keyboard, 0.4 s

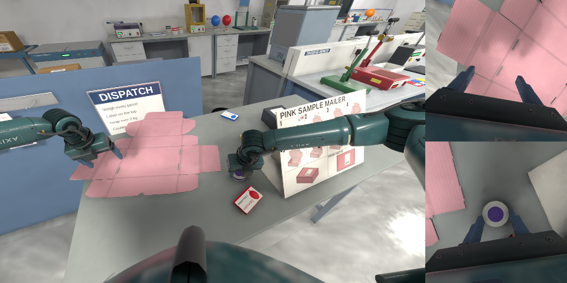R 103 493 367, -2 97 25, 99 0 11, 54. L -396 443 389, -2 97 23, 93 -7 37, 90. Base. Head -6 42. Camera 1317, 0 67 74, 100 0 0

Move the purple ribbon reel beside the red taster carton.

R> f3 z18
